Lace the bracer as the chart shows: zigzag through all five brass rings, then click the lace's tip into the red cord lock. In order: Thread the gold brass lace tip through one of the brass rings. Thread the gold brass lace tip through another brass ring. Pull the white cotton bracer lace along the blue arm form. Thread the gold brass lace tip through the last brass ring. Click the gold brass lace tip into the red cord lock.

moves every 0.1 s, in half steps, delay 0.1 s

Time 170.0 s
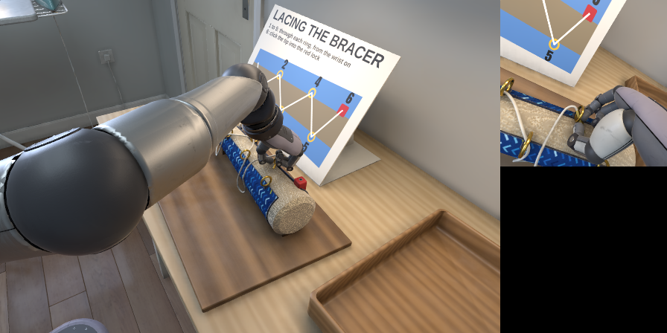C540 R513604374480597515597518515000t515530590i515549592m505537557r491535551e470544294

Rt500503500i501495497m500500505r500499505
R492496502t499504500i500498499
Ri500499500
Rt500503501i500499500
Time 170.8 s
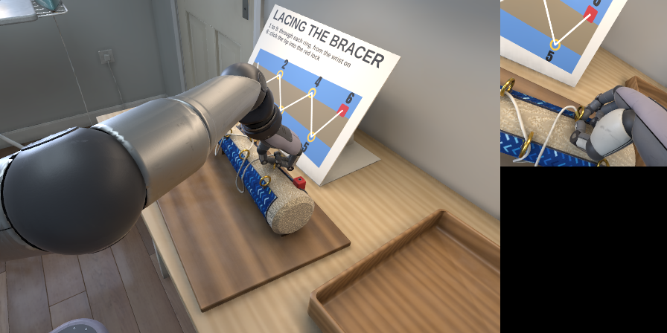C540 R513603374480597515597518515000t514535591i515551593m505536562r491534556e470544294

Rm500500497
R496498501
Rm500500497r500500498
R498498501r500500498
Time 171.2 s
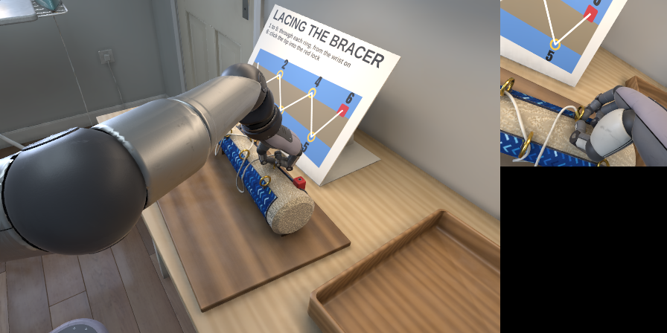C540 R513604374480597515597518515000t515534590i515550592m505536559r491534553e470544294

Rm500500498
R501498502i501496499m500500498r500501498
Rt500501499i500497499
Rr500501500
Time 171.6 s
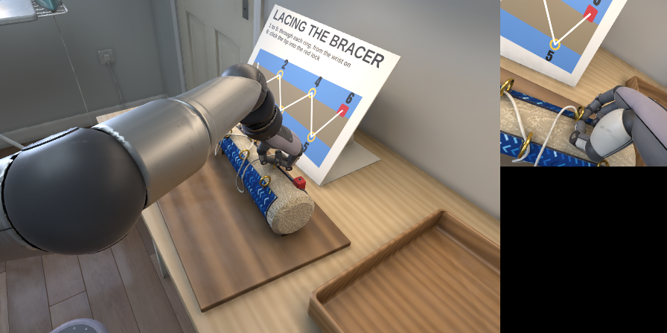C540 R513604374480597515597518515000t515533590i515549592m505536557r491534551e470544294

R501498502t500502499m500500501
hold
hold
hold
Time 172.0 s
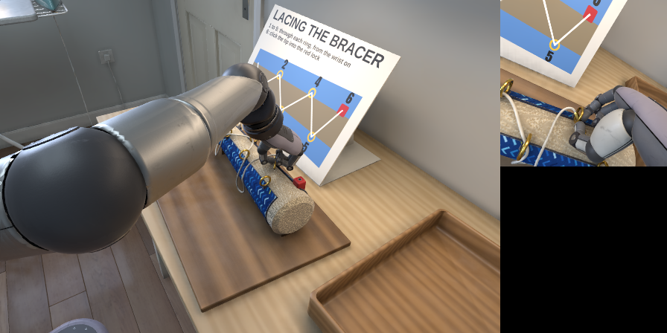C540 R513603374480597515597518515000t514532590i515549592m505536557r491535550e470544294

hold
R499498498t501504498
Rt501505498m500501499r500500499
R501498496i501497499m500501498
